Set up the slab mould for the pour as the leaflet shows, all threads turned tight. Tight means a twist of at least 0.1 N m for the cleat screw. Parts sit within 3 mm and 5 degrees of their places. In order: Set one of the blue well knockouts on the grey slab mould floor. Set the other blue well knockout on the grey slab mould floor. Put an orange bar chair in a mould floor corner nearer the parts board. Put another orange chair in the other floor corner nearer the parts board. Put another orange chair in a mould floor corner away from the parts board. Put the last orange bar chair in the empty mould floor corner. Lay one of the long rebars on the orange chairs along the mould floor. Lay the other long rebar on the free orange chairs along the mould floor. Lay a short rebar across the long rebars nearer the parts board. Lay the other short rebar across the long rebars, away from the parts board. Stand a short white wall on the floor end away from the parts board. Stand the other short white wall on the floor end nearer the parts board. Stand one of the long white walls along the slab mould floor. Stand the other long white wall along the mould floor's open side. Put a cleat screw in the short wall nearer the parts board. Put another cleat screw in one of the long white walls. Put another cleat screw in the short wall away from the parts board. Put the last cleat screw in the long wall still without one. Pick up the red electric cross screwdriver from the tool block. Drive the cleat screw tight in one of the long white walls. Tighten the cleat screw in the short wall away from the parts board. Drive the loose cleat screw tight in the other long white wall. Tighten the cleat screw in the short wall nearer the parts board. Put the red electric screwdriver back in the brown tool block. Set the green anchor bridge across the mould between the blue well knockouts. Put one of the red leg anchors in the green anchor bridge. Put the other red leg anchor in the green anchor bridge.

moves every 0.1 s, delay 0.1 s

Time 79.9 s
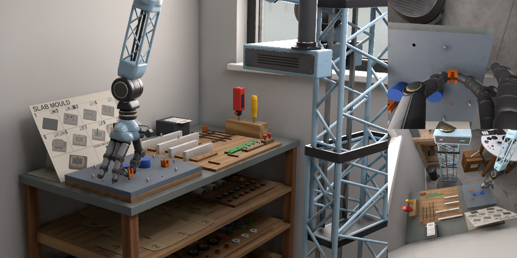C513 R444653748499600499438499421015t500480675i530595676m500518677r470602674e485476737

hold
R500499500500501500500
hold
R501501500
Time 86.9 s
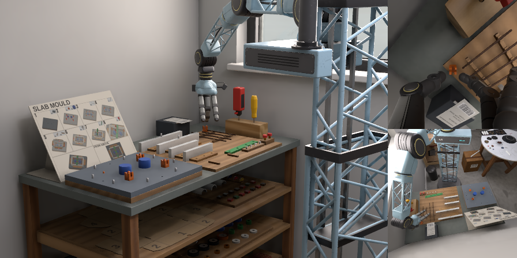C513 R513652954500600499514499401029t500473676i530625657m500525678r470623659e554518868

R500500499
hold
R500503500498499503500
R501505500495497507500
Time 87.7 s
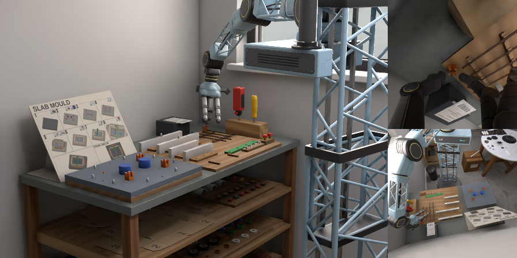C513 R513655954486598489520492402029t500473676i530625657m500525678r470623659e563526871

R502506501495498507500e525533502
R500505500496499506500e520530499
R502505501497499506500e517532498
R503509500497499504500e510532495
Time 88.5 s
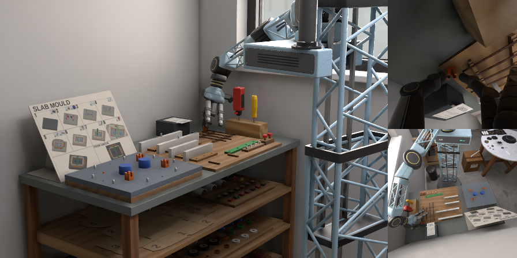C513 R512661953474594479526485404029t500473676i530625657m500525678r470623659e575552870

R502504500e499506499
R500500501500500500500
R499500500t500502500m500499501r500502498
Rt500506500m500496501
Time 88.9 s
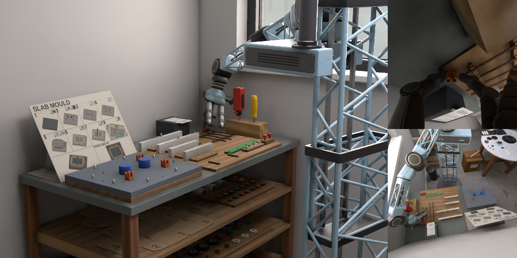C513 R513663953474594478526485404029t500473676i530625657m500525678r470623659e573557868

Rm500495500
Rt500505500m500494500
Rt500504499m500494498r500502498
Rt500511496i500497502m500483494r500499500
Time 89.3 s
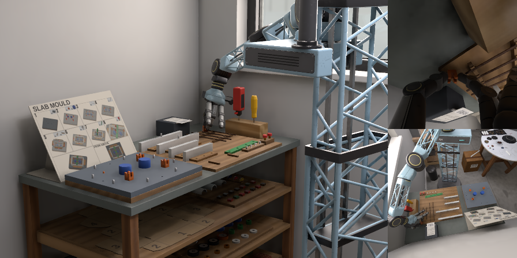C513 R513663953474594478526485404019t500478676i530625657m500521679r470622660e573557868

R500498500t500518492i500493506m500472487r500496503
R500491500t500518492i500493506r500493505
R500482500i500492506m500475489r500494504
R500477500t500517493i500492506r500496502
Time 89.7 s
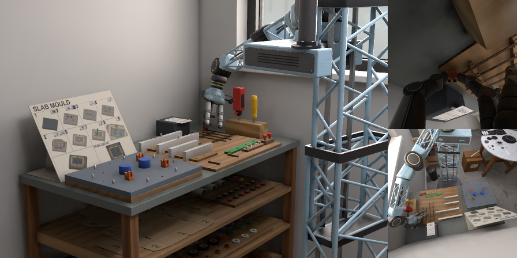C513 R512661953474594479526485404016t500480675i530618663m500519677r470611668e574555869

R500479500i500492506
R500487500i500492505r500502499
Ri500492505
hold
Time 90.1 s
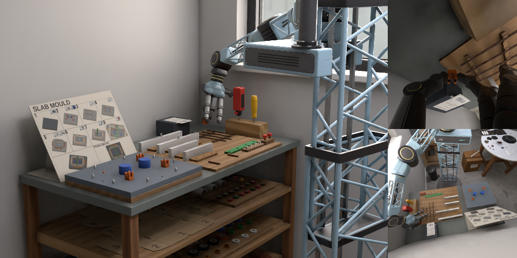C513 R513654953474594479525485404016t500480675i530608670m500519678r470605672e582547873

Ri500493504
R499498500
R499486500500500501500
R500470500i500497501
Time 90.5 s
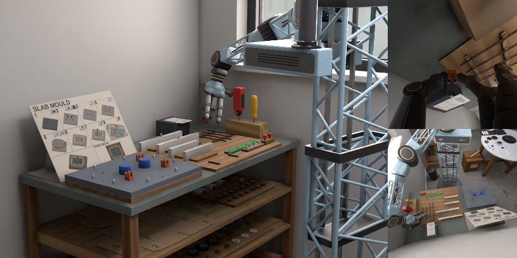C513 R512653953474594478525485404016t500480675i530601674m500519678r470608670e582547873

R501455499
R498447496i500498501
R492448487500502500500i500496501
R487454476500503500500
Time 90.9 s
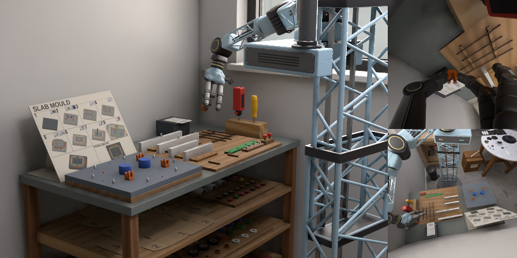C513 R512635952473594479525486404016t500480675i530598675m500519678r470608670e591533876

R482467463499505500500
R478481455499506500500e523467500
R474493449499506500500
R473497448499506501500
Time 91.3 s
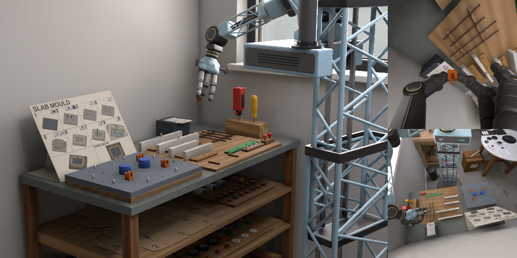C513 R505624937472594482517486403016t500480675i530594676m500519678r470608670e601515877

R473498448499506501500
R474499447500506500500
R474500447500506500500
R473500447500507500500e490477496
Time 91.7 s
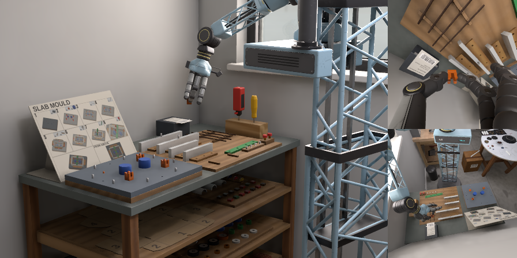C513 R494624915471594485508486401016t500480675i530594676m500519678r470608670e603503876

R474500448499507500500e484479496
R474499448499506500500
R473499448499506500500
R473500447500506500500
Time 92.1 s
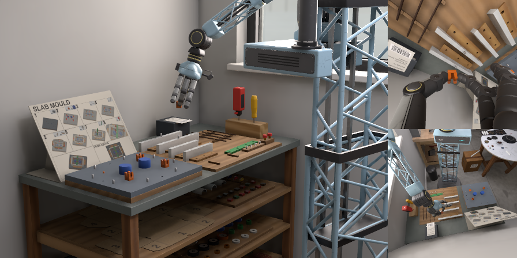C513 R482624891470595488497486401016t500480675i530594676m500519678r470608670e593490873

R474500447500506500500
R475499447500506500500
R475499447499507500500
R474499447499506500500
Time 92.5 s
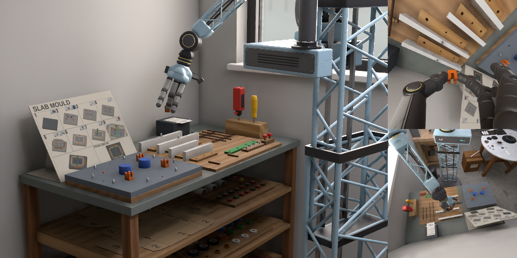C513 R473624873469595491489487402016t500480675i530594676m500519678r470608670e581480869

R474500447500506500500e448473473
R474500447500506500500e450477472
R475500447500506499500e455483474
R476499449500506499500e459488475
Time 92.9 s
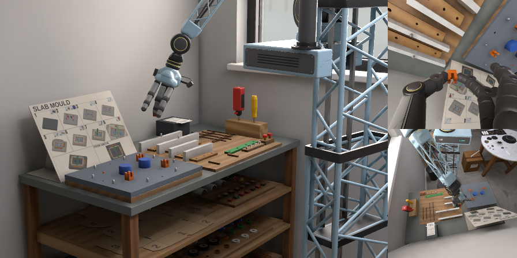C513 R463624851468595494479486403016t500480675i530594676m500519678r470608670e560469858

R476499450500507500500e461490475
R476500449500507500500e465495478
R476500448500507500500e464496475
R475500448500507500500e460494468
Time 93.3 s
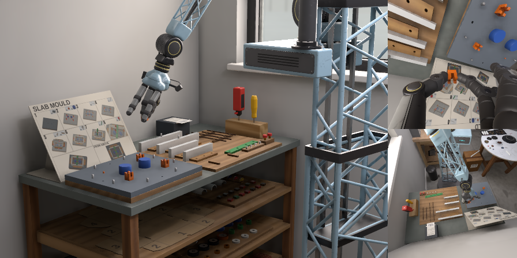C513 R453624831468595497470487405016t500480675i530594676m500519678r470608670e544465848

R475500447500507500500e459493465
R474499447500507499500e463497468
R475500447499507499500
R475500448500507500500
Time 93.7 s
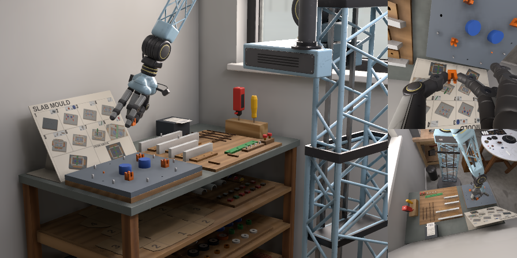C513 R442624810469595500461488409016t500480675i530594676m500519678r470608670e528463835

R475499448500506500500
R475499447500506500500e471508473
R476501448500507500500e472511474
R476503448500507500500e471513472
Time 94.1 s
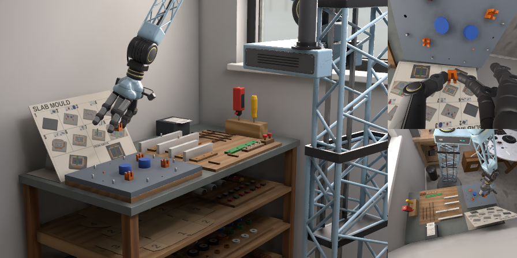C513 R432624788469595503453488413016t500480675i530594676m500519678r470608670e515465824

R477510452500506500500e469513466
R481519459500505500500e470517467
R486528471500503500500
R492534483500502500500
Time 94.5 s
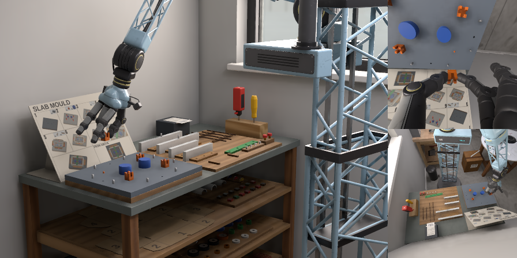C513 R423629770470595506445488417016t500480675i530594676m500519678r470608670e502471811

R496538492
R499540496500501501500
R500538499e489534501
R501533500
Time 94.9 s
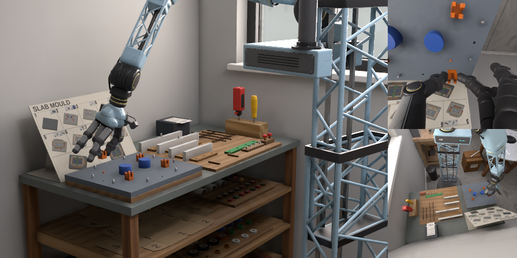C513 R422645766470595507444489418016t500480675i530594676m500519678r470608670e495484807

R500523502
hold
hold
R501499500
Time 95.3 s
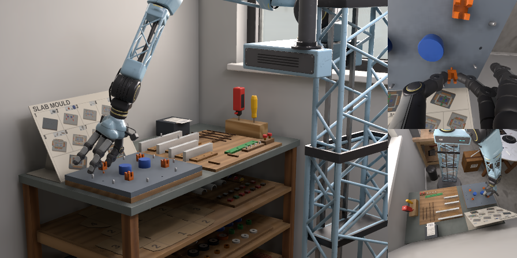C513 R421653767470595507444488418016t500480675i530594676m500519678r470608670e492493807

hold
R501501499
R502503496501499500500
R503504496
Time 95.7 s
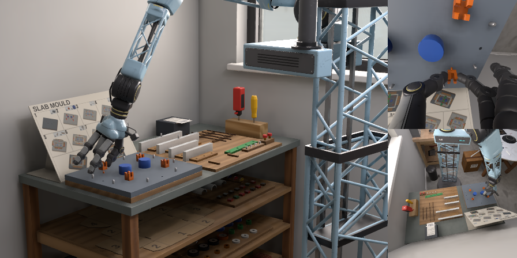C513 R422653766470595507444488418016t500480675i530594676m500519678r470608670e492493807

R502503498
R501504500
R500507500
R500507500
